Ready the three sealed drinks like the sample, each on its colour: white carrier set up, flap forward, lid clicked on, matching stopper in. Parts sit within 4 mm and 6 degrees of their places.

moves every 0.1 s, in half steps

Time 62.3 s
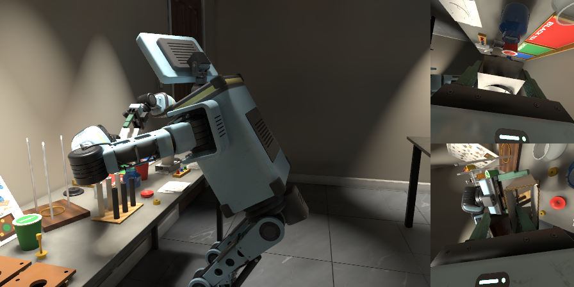C512 R407565602477553419514585552055e464558705 L403588601524550583404498529084e409566481

R513460563513500498500
R502462566518498498500e521454516 L500500500
R487470566526494501500e506456505
R457490563530484511540e484472488
R422520557530470524540e462498471
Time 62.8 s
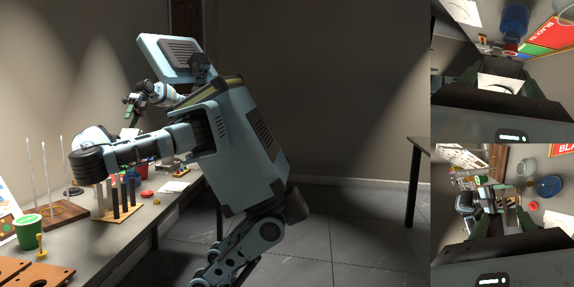C512 R402559619479568430504572569066e467549708 L403588601524550583404498529084e409567481

R407542538529458534540e452508460
R415564508529454537527
R431570478529454537500
R448576456529456534500
R472558453521464527500
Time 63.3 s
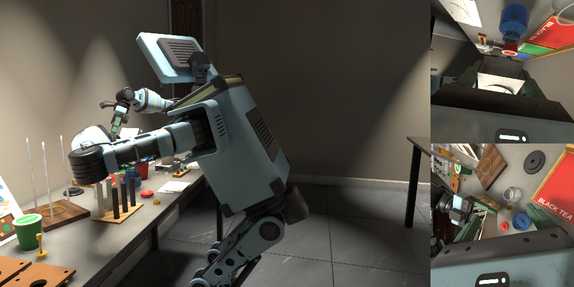C512 R383575617483579441454547575100e453553695 L403589601524550583404498529084e409566481

R500538467512480516500
R524516482506492508500
R538506488
R546500485499502499500e515498519
R563502478497504495500e518496522
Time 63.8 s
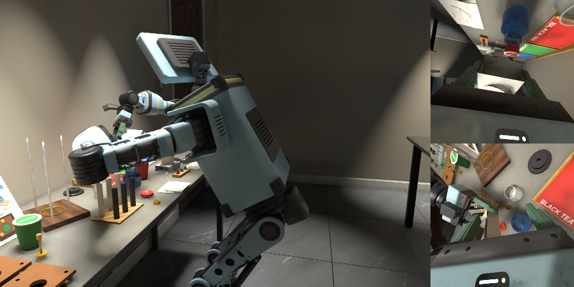C512 R390577613481579442449542575099e454554695 L405590601525551582405497531085e409566481

R576506474498508490500e521496524
R586516472499514483500e523498526
R581522476499520480500
R566506486495524482500
R551504492495522482500
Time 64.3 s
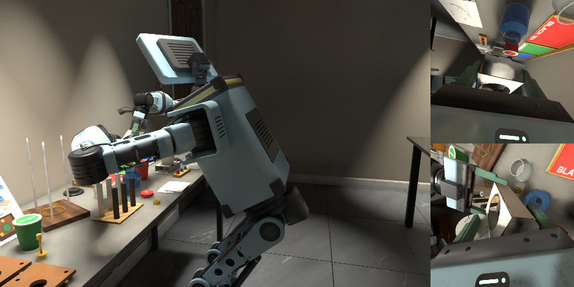C512 R409579608482580443471551581100e460553701 L403588601524550583404498529086e409567481

R531504495496516486500
R511502499497514489500
R509502502495518488500
R511502502495520485500
R511502502495520485500
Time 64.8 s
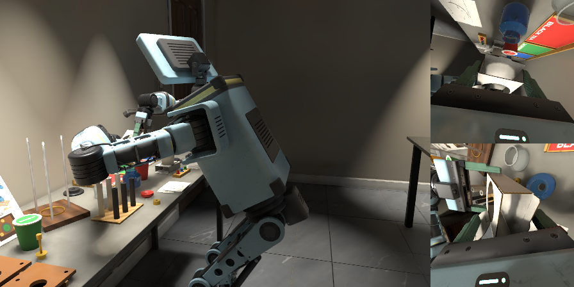C512 R413580608483580443491557582100e462553703 L403588601524550583404498528086e409567481

R513504501496520486500
R513504501495522485500
R511502502495520485500
R511502502496518486500
R510502501497516489500e507494507
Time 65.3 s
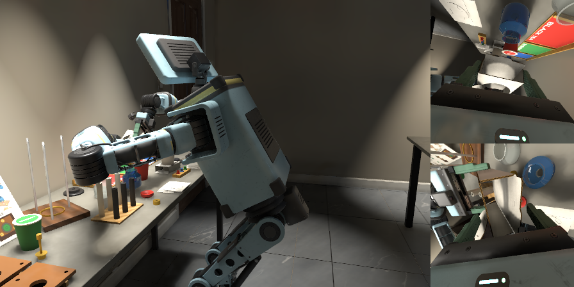C512 R417581608483580443514560579100e463553705 L403588601524550583404498529086e409567481

R507502501498514490500e506492505
R504502501498510493500
hold
hold
hold
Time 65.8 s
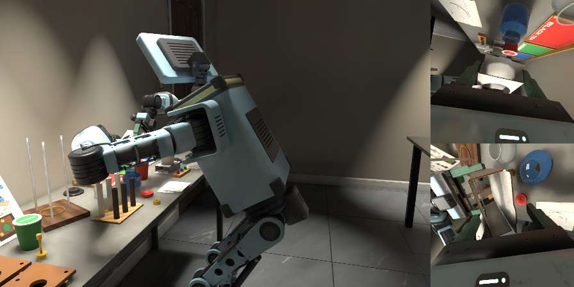C512 R417581608482580443521560577100e464552705 L403588601524550583404498529086e409566481

R504478514499496501500
R507456531496494504500
R510436546493494507500
R507424552492494509460
R492418536483496507460
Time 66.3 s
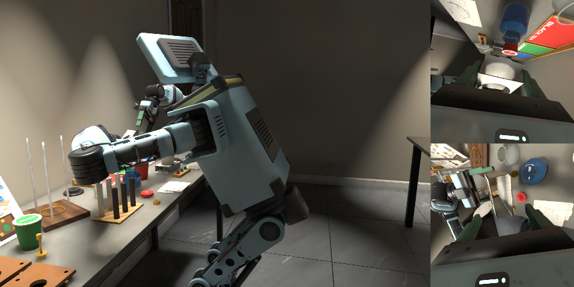C512 R419566618481576437514565575087e472550711 L403588601524550583404498529086e409566481

R475420516476500503460e510492507
R464436495475504501500e496492496
R465454485477506498500e487498491
R478476486486504498500e488502492
Re494506497
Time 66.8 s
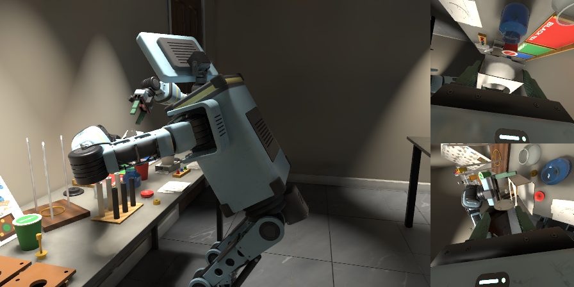C512 R412553617479563425516577561055e471549710 L403589601524550583404498529086e409566481

hold
hold
hold
hold
hold
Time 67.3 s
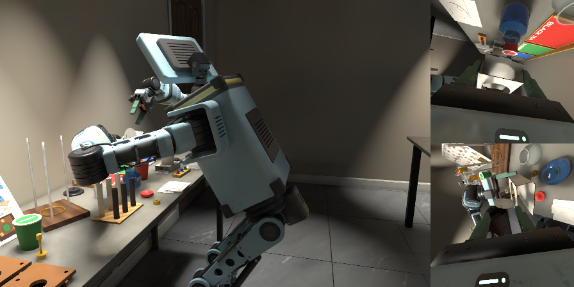C512 R412553617479563425516577561055e471549710 L403588601524550583404498529086e409566481

hold
hold
R505486518 L497496468493502502500
R511466536 L493492432488502505500
R514444542 L489492401483502507500
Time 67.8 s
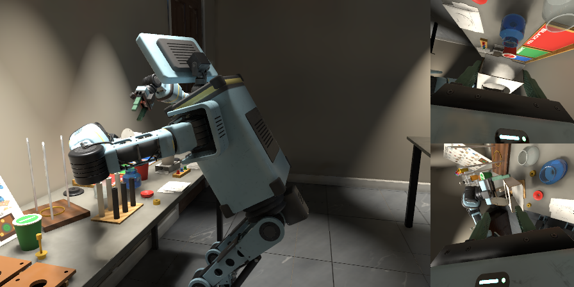C512 R413549622479563425516577561055e473548712 L402587592523556580404498529086e411564476

R514432539 L488500385481504507500
R508434524 L486502378479504505500e551470431
R503446508 L486504375478504507500e554468436
R500470500 L486504375478504507500e556476443
L486504375479504508500e559478446
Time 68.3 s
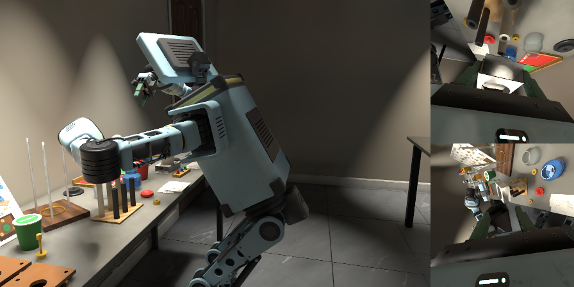C512 R415535626479563426516577561055e474542711 L398588559521571567406497533086e426557458

L486506375478504507500e558476450
L486506375478504507500
L484504373478504507500
L484504373478504507500
L486504372478504507500
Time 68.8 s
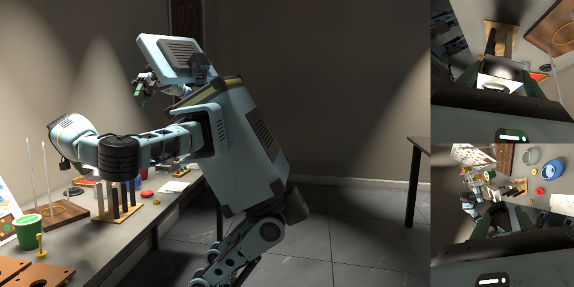C512 R414535626479563426516577561055e473542711 L395589525518584551407498537086e441553447

L484506373478504507500
L483514375478504507500
L485530379476502508500
L489562401476502508500
L490592430478504507500
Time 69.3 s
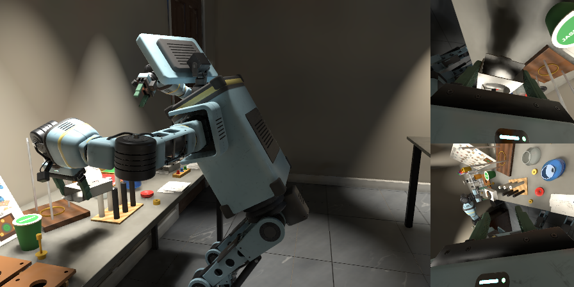C512 R415536626479563426516577561055e473542711 L391599495513594532408499540086e452551442

L494612462481504507500
L496618483483502507500
L498606496486502506500
L499590499490502505500
L499560499495502503500
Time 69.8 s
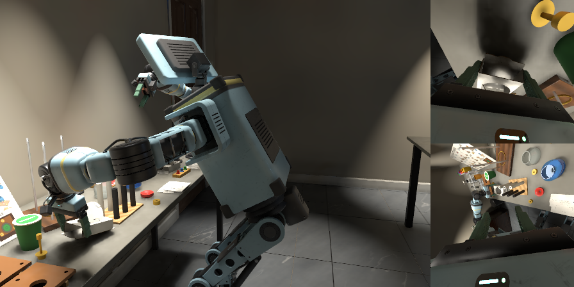C512 R414536626479563426516577561055e473542711 L390626491509598520409500542086e451554442

L500536500496500502500
L500522500
L501524499
L499524499
L499522499
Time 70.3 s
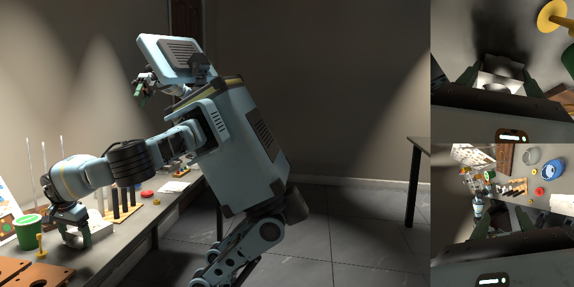C512 R414536626479563426516577561055e473542711 L390633491509598519409500542085e449555443

L500514500
hold
hold
L499472501
L500438503503500500500
L503404503510498498500
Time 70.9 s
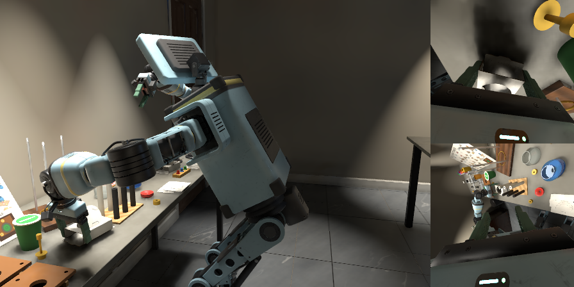C512 R414536626479563426516577561055e473542711 L390627491509598520409500542085e450554442

L505386507517496493500
L504380522521496492500
L505386542525496490500
L511414577525496490500
L513444608525496490500
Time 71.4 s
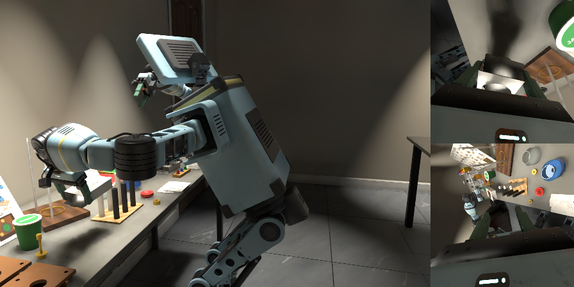C512 R414536626479563426516577561055e473542711 L392599501514591538408498538085e452551442

L516472627525498490500e457508515
L516486629524498492500e453508520
L516492629522496493500e452508524
L516494629522496493500e448512528
L513494630522496493500
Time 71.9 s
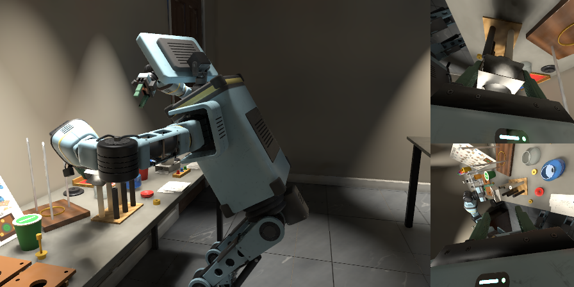C512 R414536626479563426516577561055e474542711 L396594535520580556406498535085e439554448

L513494630522496493500
L514494631524496492500
R500504500 L516494629522496493500
R500528497497502500500 L514492628522494493500
R500554494e518526513 L514492631522496493500e440520564
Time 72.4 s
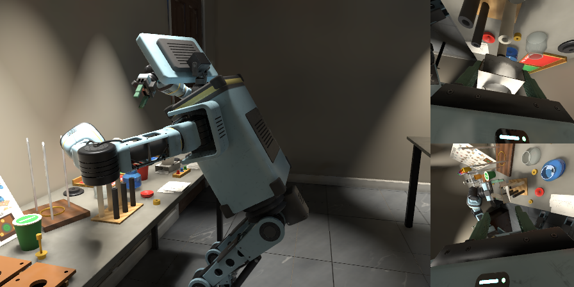C512 R414538626478563425516578561055e474544712 L400592570523566572405498531085e422560461

R498566487497502500500 L513492630521496492500
R496562478497502500500 L511492625519496493500
R492552466 L512496607518496495500
R491534465 L509496580515496495500
R494518476 L503498545
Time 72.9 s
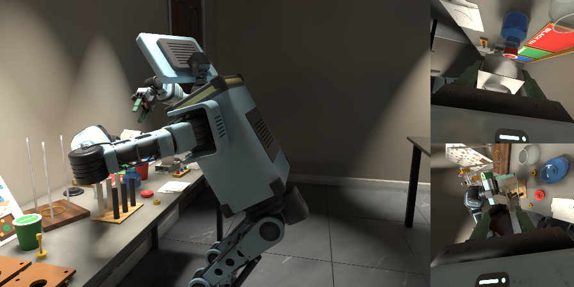C512 R413552619478561424517579559055e474550712 L404590600524552582404500529085e410566479

hold
R500500500 L499500501501500501500
hold
hold
R507512490499502504500
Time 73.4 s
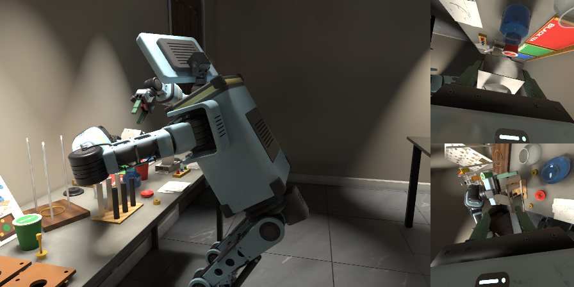C512 R413553618478561424517579559055e473550712 L404590602524550583404499528085e409567481

R510526477495504509500
R504534466491504508500
R495534461489502506500
R488532457488500505500e484522488
R485532454489500503500
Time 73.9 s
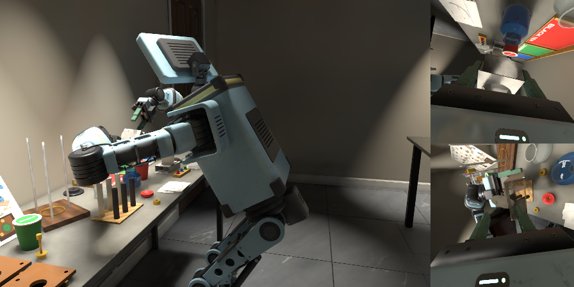C512 R413561609472554420514584552055e472556711 L404590602524550583404499528085e409567481

R486528455492500503500
R488524457495500503500
R488520462496500502500
R488516468
R493510481
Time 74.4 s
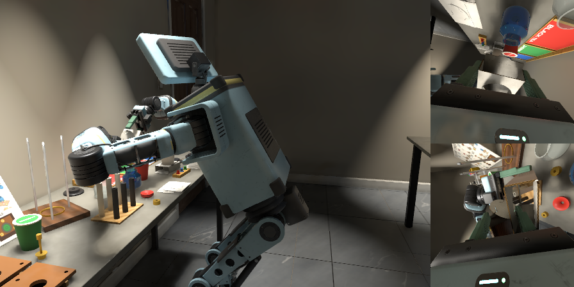C512 R409567599472549418512587548055e466560706 L404590601524551583404500529085e409567481

L502498504
hold
hold
hold
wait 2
R500498503
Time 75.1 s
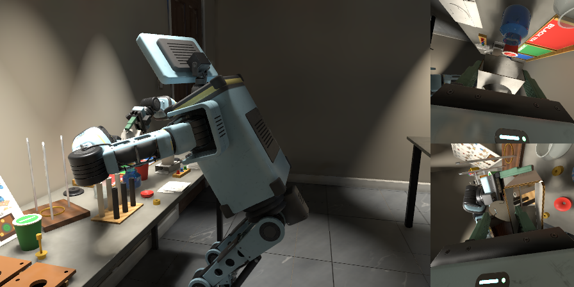C512 R409568598472549418512587548055e465561706 L404590602524551583404499528085e409567481

R507488522500500500500
R514476545504500498500
R518466561508500497500
R512462567515500495500e530460521
R497466567523496499500e515454511
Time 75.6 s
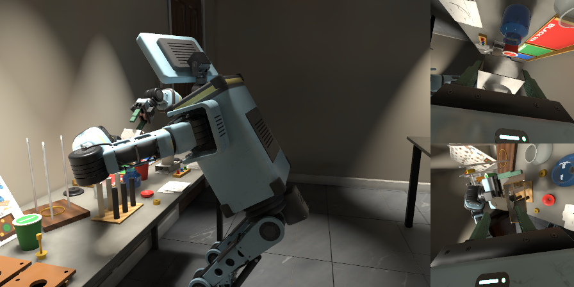C512 R412560612473557422514582555055e472556711 L404589602524550583404499528085e409567481

R477478565529490504540
R443508561531478517540
R412530553531466531538
R408552525532458536500
R420562493533456538500
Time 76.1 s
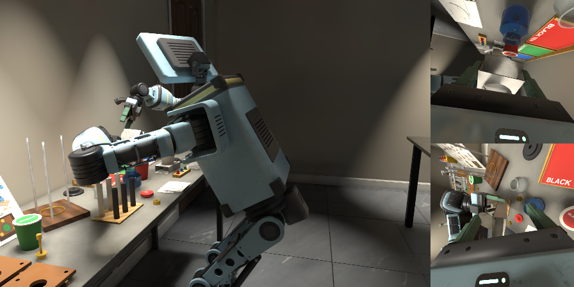C512 R394566623477571434478563575100e465553706 L404590602524551583404499528085e409567481

R437568465532458536500e443510449
R455568452527460532500e452512452
R482548460518472522500e473510470
R510526474509488511500
R530510484
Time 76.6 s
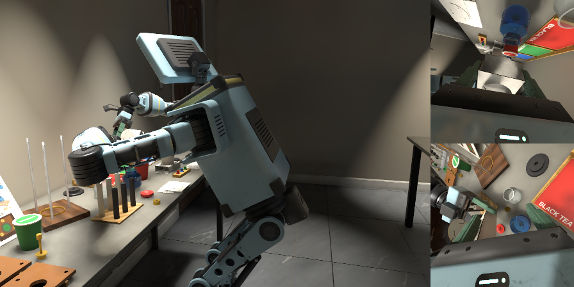C512 R388579614478578441448542575100e455556696 L404590602524550583404499528085e409567481

R540502485
R551500482500504497500
R561500480497508495500
R568502478495514488500
R570506482493522483500e523492523
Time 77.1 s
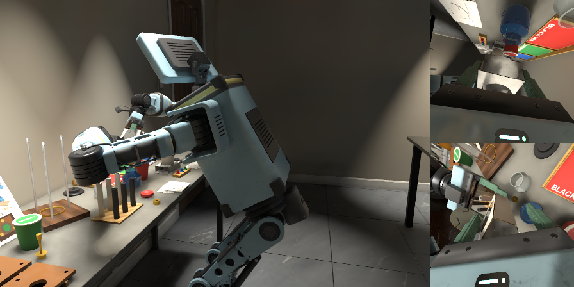C512 R404579609478578441458546578100e460557701 L404590602524550583404499528085e409567481

R564508485493526481500
R559506488492524479500
R536504492493518483500
R518504498495516488500
R510504501495516488500
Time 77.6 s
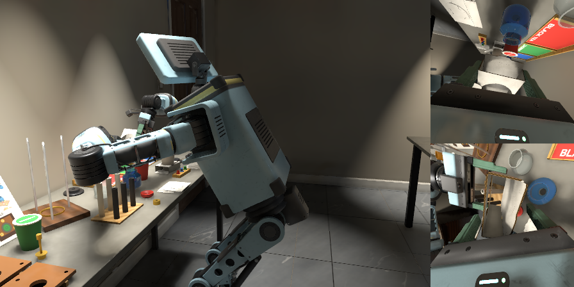C512 R414580607478578441481556581100e464556705 L404590602524550583404499528085e409567481

R510504501494518486500
R510504501495518485500
R511502502495520485500
R513502501493520483500
R513504501493520483500
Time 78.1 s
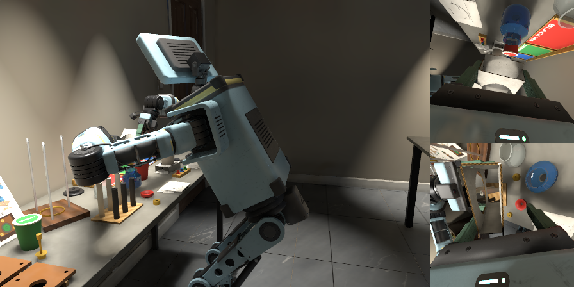C512 R418581608478578441504561579100e465556706 L404590602524550583404499528085e409567481

R513504501495520485500
R510502501495518488500
R509502502495514490500
R507502501497510492500
hold
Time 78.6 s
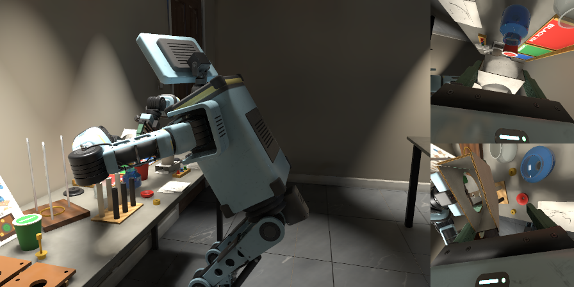C512 R420582608478578441521563575100e467556707 L404590602524551583404499528085e409567481

hold
R500500500500500500500
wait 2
R495474520508484509500
R489450539514474518500e512468511
R474448550514490505500e506458505
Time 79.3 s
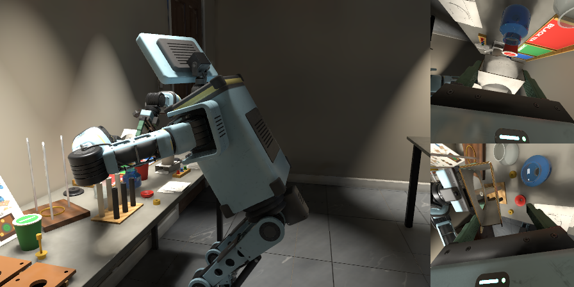C512 R419577612478579443510560579100e468553708 L404590602524550583404499528085e409567481

R465468552511512488500
R469498550506518484500
R483524549504514487500
R498542547
R507550544
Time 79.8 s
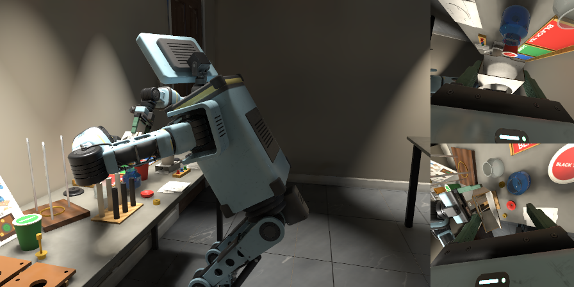C512 R413577625481584449523554581100e471551710 L404590602524551583404499528085e409567481

R509556535
R507552525
R504532514
hold
L501500499500500500496
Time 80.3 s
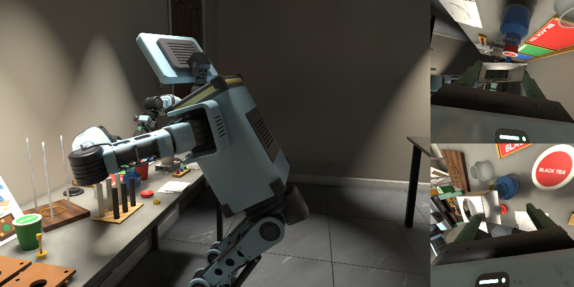C512 R414587631481584449523554581100e477557714 L404590602524551583404499528083e409567481

R500500500 L501500499500500500509
L500500500
hold
hold
hold
